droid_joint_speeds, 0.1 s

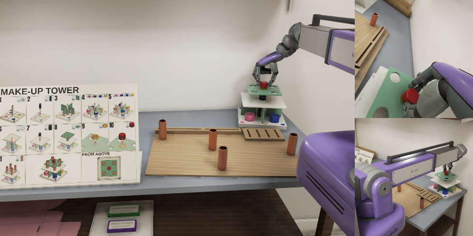R joints 9 88 216 35 -75 -73, 785 -5 171, 1 -1 -100, 52 85 -1, 28, tips 15 25 122, 24 68 123, 6 68 123, -9 31 78, -18 32 69. Torso joints 695. Base. Camera -376 524 538, 91 -13 -39, -14 -99 -1

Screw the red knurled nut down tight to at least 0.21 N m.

[0.01, 0.00, 0.057, 0.05, -0.31, -0.44, 0.77, 0.001, -0.031, 0.001, 0.000, -0.025, -0.005, 0.000, -0.023, 0.000, 0.000, 0.000, 0.000, 0.000, 0.000, 0.000, 0.000, 0.000, 0.000, 0.00]
